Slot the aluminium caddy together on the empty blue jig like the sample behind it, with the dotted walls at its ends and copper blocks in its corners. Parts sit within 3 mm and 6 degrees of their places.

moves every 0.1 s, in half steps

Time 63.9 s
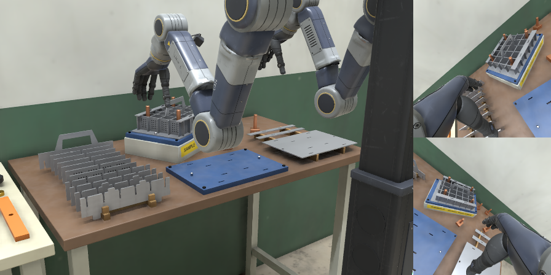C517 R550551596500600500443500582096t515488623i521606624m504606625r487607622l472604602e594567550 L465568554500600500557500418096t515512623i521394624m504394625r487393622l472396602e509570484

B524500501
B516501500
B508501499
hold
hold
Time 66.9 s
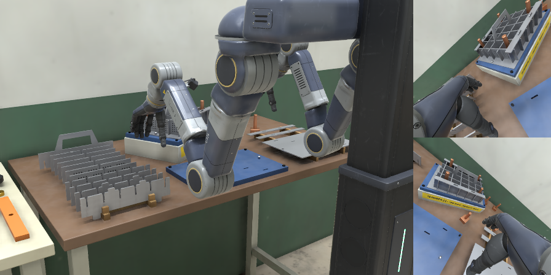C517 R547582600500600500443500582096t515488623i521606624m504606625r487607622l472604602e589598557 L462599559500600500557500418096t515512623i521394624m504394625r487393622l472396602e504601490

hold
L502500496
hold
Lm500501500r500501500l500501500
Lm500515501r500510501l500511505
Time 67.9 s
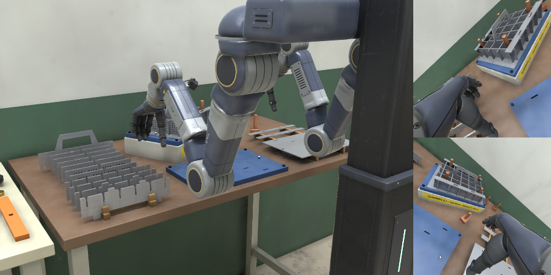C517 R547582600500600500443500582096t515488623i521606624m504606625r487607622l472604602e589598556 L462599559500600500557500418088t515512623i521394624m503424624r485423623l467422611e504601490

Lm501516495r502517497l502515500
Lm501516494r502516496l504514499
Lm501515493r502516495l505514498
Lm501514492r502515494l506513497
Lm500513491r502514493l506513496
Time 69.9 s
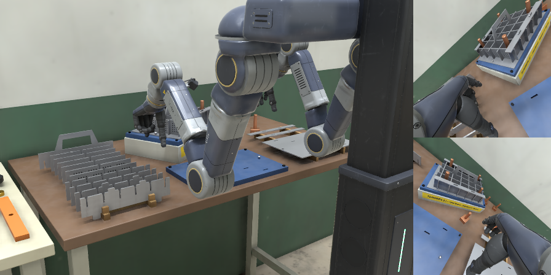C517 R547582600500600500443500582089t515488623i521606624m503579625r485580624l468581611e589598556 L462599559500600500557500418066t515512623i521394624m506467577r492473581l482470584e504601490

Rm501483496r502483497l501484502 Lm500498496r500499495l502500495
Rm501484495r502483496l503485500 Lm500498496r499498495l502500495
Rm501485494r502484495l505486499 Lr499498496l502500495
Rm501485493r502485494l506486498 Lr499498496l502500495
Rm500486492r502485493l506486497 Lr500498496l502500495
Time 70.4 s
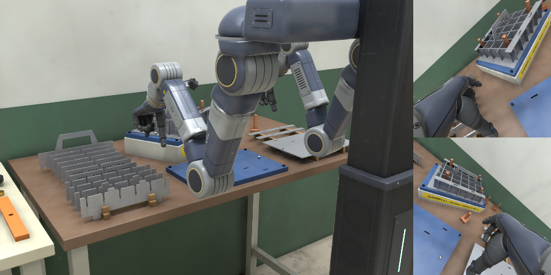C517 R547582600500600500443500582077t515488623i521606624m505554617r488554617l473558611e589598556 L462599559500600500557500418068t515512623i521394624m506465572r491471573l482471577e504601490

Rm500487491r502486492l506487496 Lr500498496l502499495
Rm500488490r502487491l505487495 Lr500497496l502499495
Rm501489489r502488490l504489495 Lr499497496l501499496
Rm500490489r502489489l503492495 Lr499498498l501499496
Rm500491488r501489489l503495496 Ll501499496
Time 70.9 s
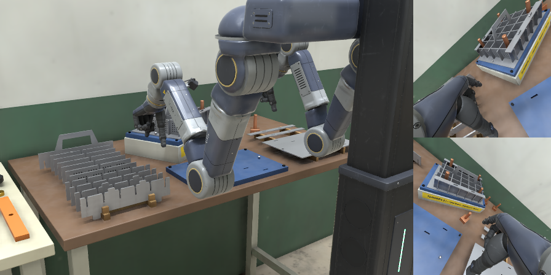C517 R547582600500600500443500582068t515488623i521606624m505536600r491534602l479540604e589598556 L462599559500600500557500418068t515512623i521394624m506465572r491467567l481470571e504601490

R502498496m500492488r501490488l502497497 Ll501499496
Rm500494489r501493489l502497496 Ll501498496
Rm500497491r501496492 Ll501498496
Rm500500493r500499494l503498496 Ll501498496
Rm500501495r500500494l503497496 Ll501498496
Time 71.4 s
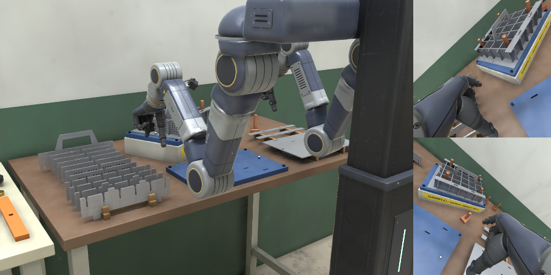C517 R547582600500600500443500582065t515488623i521606624m505530585r492526588l480535598e589598556 L462599559500600500557500418068t515512623i521394624m506465572r491467567l481468565e504601490

R510500502m500501495r500500495l503498496 L510498502
R520502509499500502500m500502495r500501495l502498496 L526498506501500498500l501499498
R540506519496500505500m500502495r500501495l502498496 L549500516504500495500
R562512528494502508500m500502496r500501495l502498496 L574500525506498492500
R576514536494502510500m500502496r500501495l503498495 L589498531506498490500
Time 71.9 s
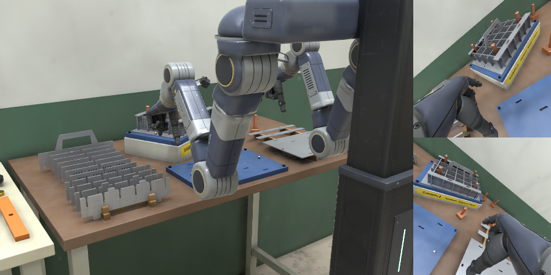C517 R557584605496600497444500583066t515488623i521606624m505532578r492527579l481532593e593600556 L474599563505600503557500418067t515512623i521394624m506465572r491467567l480466563e507602490

R582516541494502510500m500502496r499502495 L595498533506498490500
R584516542494502510500m500503496r499502496l503499495 L596498534506498490500
R584516542494502510500m500502497r499502496l502499496 L596500534508498490500
R582516541494502510500r500502496l502499495 L595500533508500490500
R583516539494502510500r500502496l502499495 L595498531506500490500
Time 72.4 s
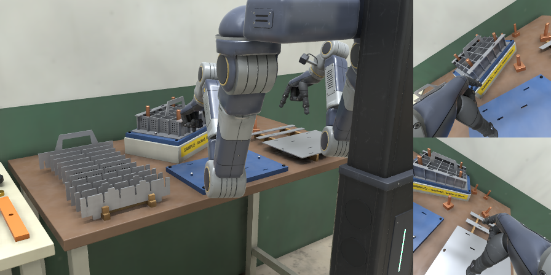C517 R579589617485598490445500584068t515488623i521606624m505535573r491530571l482530586e600600557 L501599573514599509558500419067t515512623i521394624m506465572r491467567l480466563e513603491

R583516539494502510500r500503496l502499495 L595498533507498488500
R584516542494500510500r499503496l502500495 L595500533507498488500
R584516542494500510500l502500495 L595500533506498490500
R583514539494502510500r500501499l502500495 L595498531508498490500
R583514539494502510500l501500495 L595498531508500490500
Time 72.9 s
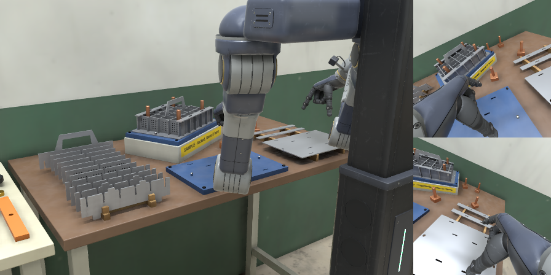C517 R602593628475595483446501584068t515488623i521606624m505535573r491533567l482529579e607597565 L527598583523596516560499420067t515512623i521394624m506465572r491467567l480466563e518602495

R583516539494502510500l501500495 L595500533507500488500
R580520538494502510500l501501495 L593502532507498488500
R576526536494502508500l501501495 L592502530508498490500
R567536532495502507500l501501496 L588514528508498490500
R555550525496502505500l501501495 L578532526506500490500
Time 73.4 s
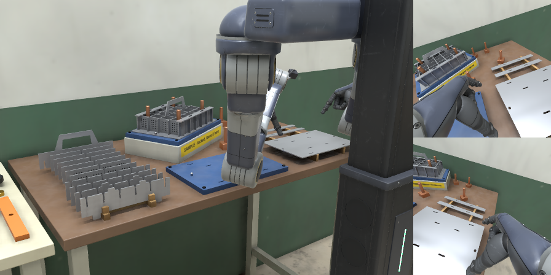C517 R622601639466591478447501585068t515488623i521606624m505535573r491533567l481530572e617590573 L553601593532592523561499421067t515512623i521394624m506465572r491467567l480466563e524599501

R538560518497502503500l501501496 L559550519505500493500
R524564510499502502500l501501496 L538564512504500495500
R512556503l501502496 L520564504
R503542499l501502496 L507550499
R499522497l501502496 L499528497
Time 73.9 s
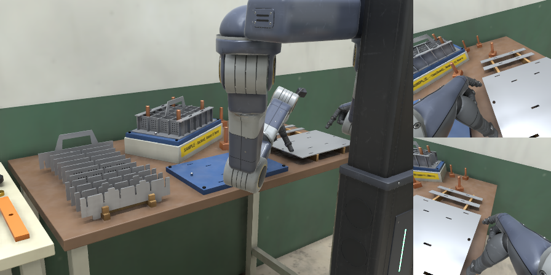C517 R627615641465591477447501585068t515488623i521606624m505535573r491533567l481532566e620590572 L561615595534591524561498421067t515512623i521394624m506465572r491467567l480466563e526601497

Rl500502496
hold
R501498498500500500500
hold
hold
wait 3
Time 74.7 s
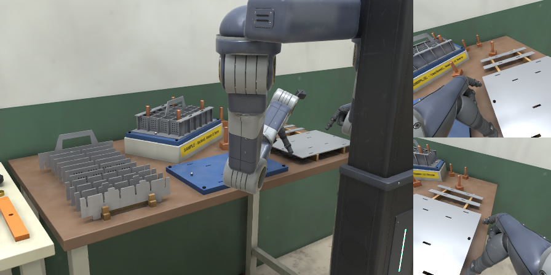C517 R627617641465591477448501585068t515488623i521606624m505535573r491533567l480534563e620591572 L561616595534591524561498421067t515512623i521394624m506465572r491467567l480466563e525601497

R497498497
R497496497 L499498497
hold
hold
R497500497 L499500497
R495510496 L501510498
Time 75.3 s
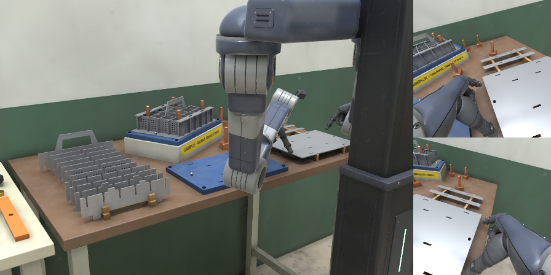C517 R627617641465591477448501585068t515488623i521606624m505535573r491533567l480534563e620591571 L560616595534591524561498421067t515512623i521394624m506465572r491467567l480466563e525601497

R492518494 L502520501
R492518494 L504520502
R492512492 L506514502
R489506489 L509506504
R486502487 L513502505
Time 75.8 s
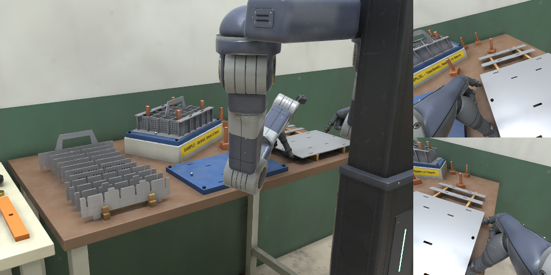C517 R625621640465591477447502585068t515488623i521606624m505535573r491533567l480534563e618593569 L562621597534591524561498421067t515512623i521394624m506465572r491467567l480466563e526601497

R486498487 L514500508
R484498487 L516496509
R485500489 L513496505503500499500
L510494502t506499501
R489492491t507500501 L509486499
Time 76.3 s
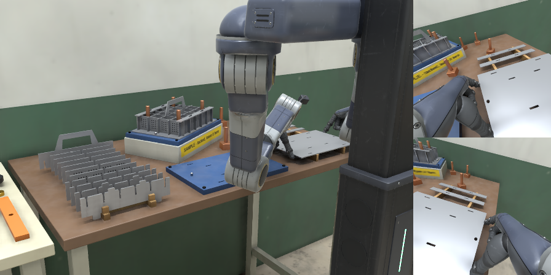C517 R623620639465591478448501586068t508488622i517606624m505535573r491533567l480534563e617594568 L563621598534591525562498421068t509513622i517394624m506465572r491467567l480466563e527600498

R487480490 L505474498
R472470479i504499501 L491464490i503501501
R455466468 L473460476
R435476453 L454472461
R422490443 L440486451
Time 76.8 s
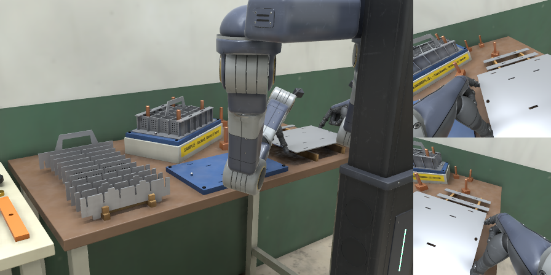C517 R616614634465591478449501586068t508488622i517606624m505535573r491533567l480534563e613597564 L556615593534591525562499421067t508512622i517394624m506465572r491467567l480466563e524602494

R415498438 L434494446
R415498438 L433494448
R415498440 L433496448
R415498440 L433496448
R415498438 L433496448
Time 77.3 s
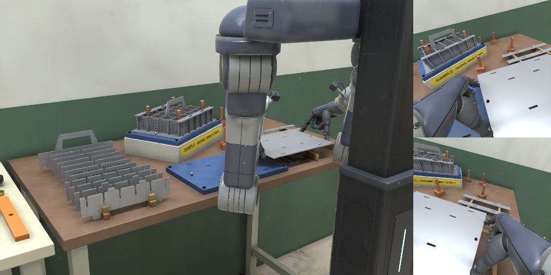C517 R595614620465591478449501586068t508488622i516606624m505535573r491533567l480534563e606604547 L536615579534591525562499421067t508512622i516394624m506465572r491467567l480466563e520607477

R415498438 L433494448
R413498438 L431494447
R413498438 L433496448
R415498438 L433496448
R415498438 L433496448
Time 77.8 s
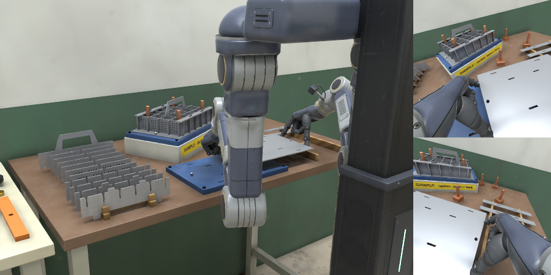C517 R575614605465591478449501586068t507488622i516606624m505535573r491533567l480534563e606607530 L515615564534591525562499421067t508512622i516394624m506465572r491467567l480466563e522608463

R415498438 L433496448
R415498438 L433496448
R415498438 L433496448
R417500439 L435498449
R427508447 L444508457
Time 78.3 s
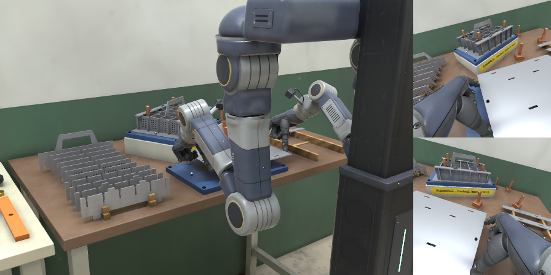C517 R554615591466591478449502586068t508488622i517606624m505535573r491533567l480534563e611607519 L495615550534591525562499421067t508512622i516394624m506465572r491467567l480466563e527607457

R441516455 L457516467
R462518471 L480520481
R481516483 L500516496
R491510490 L508510501
R492504492 L510504502
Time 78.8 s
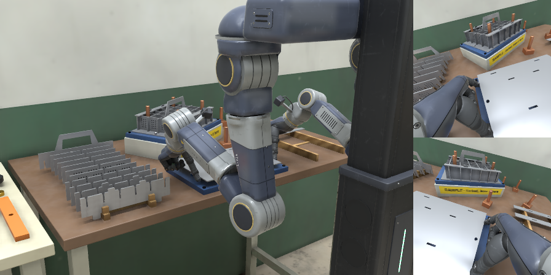C517 R547619586465591478448501586068t508488622i517606624m505535573r491533567l480534563e614607515 L487619545534591525562499421067t508512622i516393623m506465572r491467567l480466563e529607456

R492500492
hold
hold
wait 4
R497498492 L513498505
R499500493 L515498506
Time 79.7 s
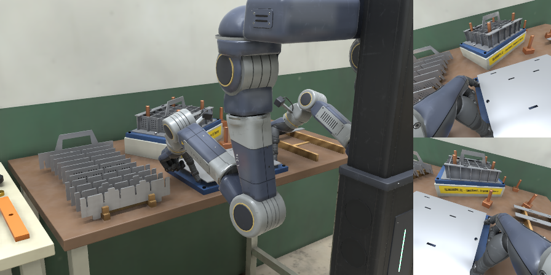C517 R547620586465591478448501586068t508488622i516606624m505535573r491533567l480534563e614607515 L488620545534591525562499421067t508512622i516394624m506465572r491467567l480466563e529607456

R499502493 L515500506
R495504491 L514502504
R492504492 L512502503
R494502493 L509502504
R498500495 L506500502
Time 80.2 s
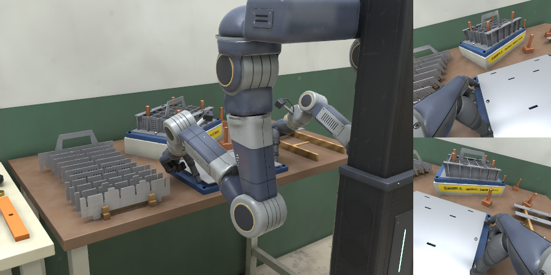C517 R548621586465591478448501586068t508488622i517606624m505535573r491533567l480534563e615607514 L488621545534591525562499421068t508512622i517394624m506465572r491467567l480466563e529606455

R501500498 L503500499
R501500498 L502500496
R503498499 L502500496
R503498499 L499500497
R503498499t504500500 L499498497
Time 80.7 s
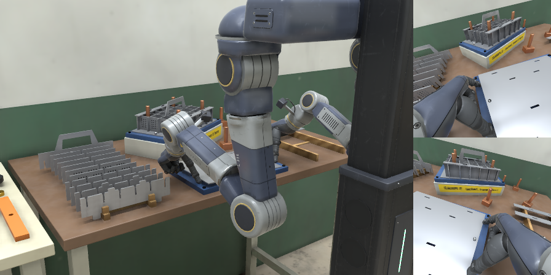C517 R548621586465591477448501585068t514488623i521606624m505535573r491533567l480534563e615607514 L487621544535590525561498421067t513512623i519394624m506465572r491467567l480466563e529606455

R504500502 L499498497t502499500
R506500502 L499498497i501500500
Lt502500500
hold
hold
hold
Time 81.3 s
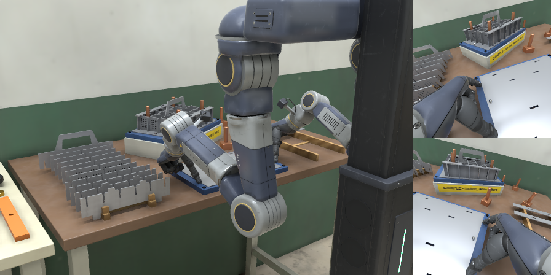C517 R549621587465591477448501585067t515488623i521606624m505535573r491533567l480534563e614607514 L487621544534591525561499421067t515512623i521394624m506465572r491467567l480466563e529607455

R504498500 L499500497
R506498502 L498498495
R506500502 L496498494
R506500502 L495498496
R506500502 L495500496
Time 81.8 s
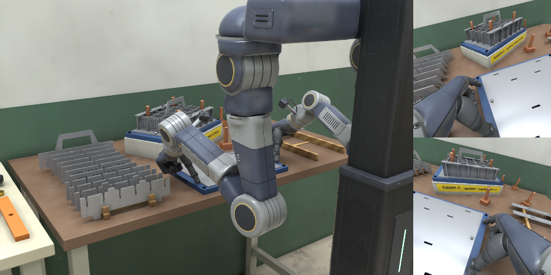C517 R550621588465591477448501585067t515488623i521606624m505535573r491533567l480534563e614607514 L486621543534590525561499421067t515512623i521394624m506465572r491467567l480466563e529607456

R504498502
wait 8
R503500499
hold
R503500499
R503500499
hold
hold
R507492503 L496492494
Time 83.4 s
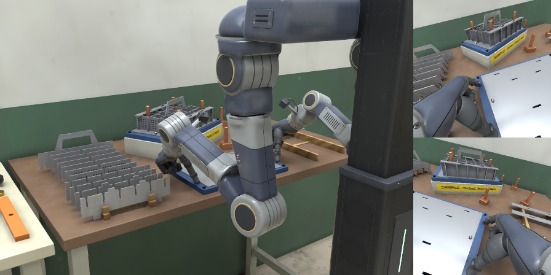C517 R551621588465591477448501585067t515488623i521606624m505535573r491533567l480534563e614607514 L485621543534591525561499421067t515512623i521394624m506465572r491467567l480466563e530607456

R516482509501500498500 L486482487499500502500
R518476510506498490500 L484476487494502510500
R512472507515496480500 L489474491485504520500
R508472506520496474500 L492472494482504527500
R507472505521496472500 L494472493481504529500
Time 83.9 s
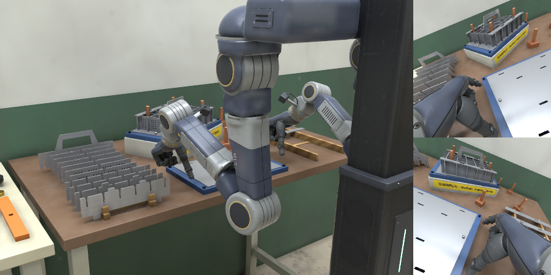C517 R554616590475595483446500584067t515488623i521606624m505535573r491533567l480534563e612607519 L482616541525595518560499420067t515512623i521394624m506465572r491467567l480466563e527607460

R507474503518496473500 L494472493479504528500
R507474503518496473500 L494474493480504526500
R506480502516496478500 L495480496484504522500
R504486502511498485500 L497486497489502515500
L500492496494502508500
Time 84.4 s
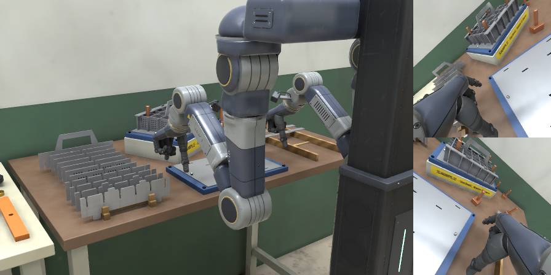C517 R557610593499600499444500583067t515488623i521606624m505535573r491533567l480534563e609608525 L479610539501600501557500418067t515512623i521394624m506465572r491467567l480466563e523608466

R503496499
R503498499500498500500 L501498498
hold
hold
hold
R501500498 Lm500500502
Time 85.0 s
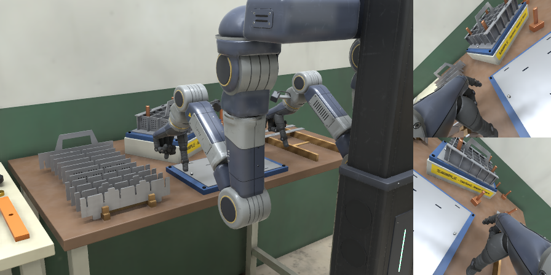C517 R557610593500600500443500582067t515488623i521606624m505535573r491533567l480534563e609608525 L479609539500600500557500418067t515512623i521394624m506465572r491467567l480466563e523608466

Li501500500m500496517r500499500
Li502500500m499476542r500498500l501499499
Li503500500m500447549r500496498l500497498
Lm501441535r499497500
Lm501457513l499496497
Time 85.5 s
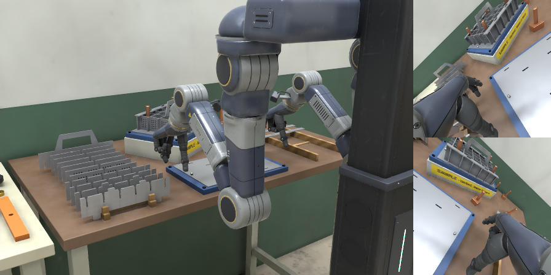C517 R557610593500600500443500582067t515488623i521606624m505535573r491533567l480534563e609608525 L479609539500600500557500418089t515512623i523394624m505420625r491464566l480464561e523608466

Lm501475500r499498500l499497499
Lm500487499r500498500
Ll500499500
Lr500498500
Rm500500505
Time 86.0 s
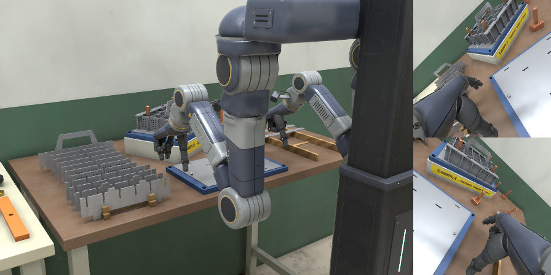C517 R557610593500600500443500582067t515488623i521606624m505535573r491533567l480534563e609608525 L479609539500600500557500418096t515512623i524394624m506394625r490461566l479461560e523608466

Ri502500500m500507525r499501500
Rm500532546r499504500l501501500 Lr500499500
Ri503500500m501564546r499504501l500503498
Rm501557527r499505500
Rm501537507r500504500l499504497
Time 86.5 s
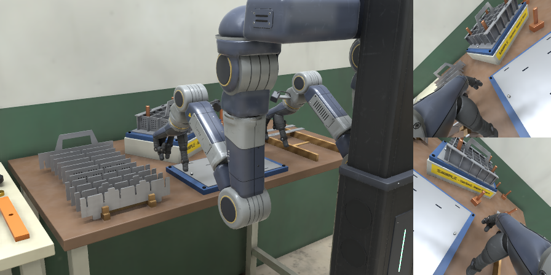C517 R557610593500600500443500582094t515488623i524605624m506589626r490537567l480536561e609608525 L479609539500600500557500418096t515512623i524394624m506394625r490460566l479461560e523608466

Rm501518499r500503499
hold
Rm500506500l500501500
Rt500507501i500495501m500496500 L501498498t500492501i500506501m500503500
R502498501500496500500t500515501i500485501m500488500 L501486498t500484501i500516501m500512500
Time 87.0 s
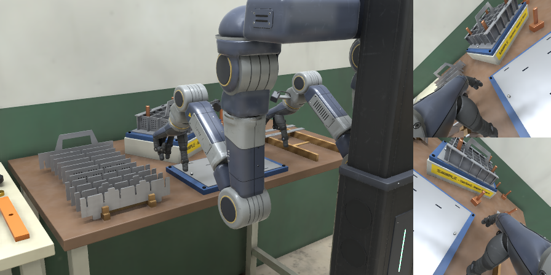C517 R557610593500600500443500582096t515492624i524602625m506604625r490540566l479539559e609608525 L479609539500600500557500418096t516508624i524398625m506395625r490460566l479461560e523608466

R503498503500490500500t500516501i500485501m500488500 L500470496t500484501i500515501m500512500
R508498508500480500500t500513500i500488500m500488500 L490454483t499487500i500512500m500512500
R509498510500470500500t500514500i500489500m500488500 L479444463t499486500i500512500m500512500
R510498513502466501500t500515500i500489500m500488500 L465460440t500485500i500512500m500512500
R509498515502466501500t500515500i500489500m500488500 L453488422t500486500i500512500m500512500
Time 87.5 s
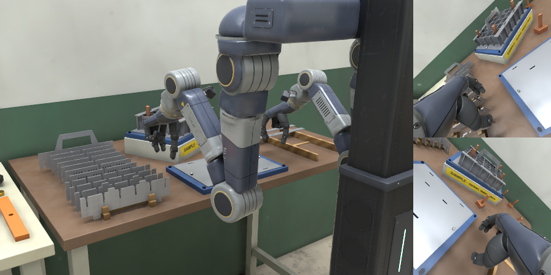C517 R559609596500600500425500566051t515516624i524581626m506584625r490540566l479539559e607608528 L473599529500600500557500418051t515484624i524420625m506416625r490460566l479461560e519607473

R509498515500464500500i500488500m500488500 L448502413t500489500i500512500m500512500
R510498513500464500500t500502500i500495500m500489500 L448504413t500491500i500512500m500512500
R510498513500466500500t500501500i500494500m500495500 L448504413t500491500i500511500m500512500
R509498515500464500500t500498500i500498500m500499500 L450504414t500498500i500505500m500511500
R511498515500464500500t500506499i499494499m500498499r500500499l500500499 L452510419t500497500i500503500m500505500
